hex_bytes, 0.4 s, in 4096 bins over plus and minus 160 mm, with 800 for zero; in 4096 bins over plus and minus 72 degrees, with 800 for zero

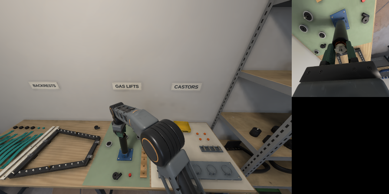R -158 517 441, 0 100 0, -19 0 -98, 33. Base. Camera 766, 0 49 87, 100 0 0

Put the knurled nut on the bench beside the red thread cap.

8028088057FA7F47DBFFF800800800
